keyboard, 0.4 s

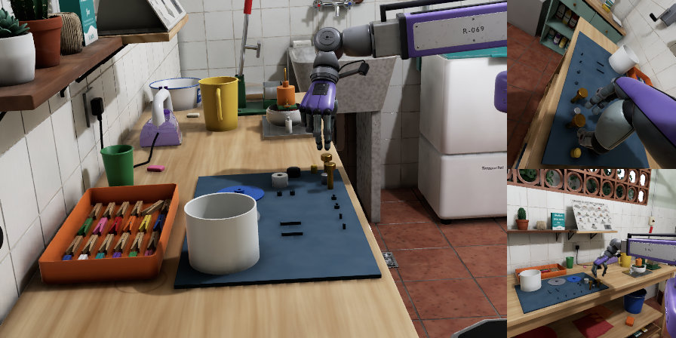R 142 415 1407, 0 100 1, -32 1 -95, 36, tips 15 22 122, 24 73 123, 6 72 123, -9 32 78, -18 32 70. Base. Camera 513, -2 32 95, 100 6 0

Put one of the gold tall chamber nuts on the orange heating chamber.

> f3 s3 q1 x1
